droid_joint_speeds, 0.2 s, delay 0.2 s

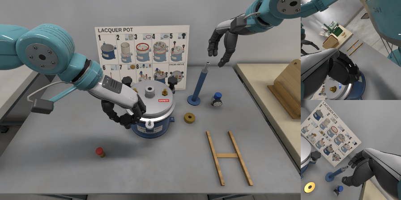R joints 124 52 -100 110 77 -69 53, 558 -211 1034, 1 0 -100, 99 16 1, 42, tips 15 18 124, 21 75 125, 4 75 126. L joints 120 45 -105 127 109 -46 -15, 376 66 962, 0 1 -100, 0 100 1, 29, tips 15 -24 124, 21 -68 125, 4 -68 125. Torso joints 230. Base. Head 0 50. Camera 177 0 1279, 64 0 -77, 0 -100 0

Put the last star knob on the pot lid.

[0.00, -0.01, 0.00, 0.00, 0.00, 0.00, 0.00, 0.56, 0.000, 0.000, 0.000, 0.000, 0.000, 0.000, 0.000, 0.000, 0.000, 0.00, -0.35, -0.04, -0.25, -0.01, 0.09, 0.08, 0.86, 0.000, 0.000, 0.000, 0.000, 0.000, 0.000, 0.000, 0.000, 0.000, 0.001, 0.000, 0.000, 0.00, 0.00, 0.00]
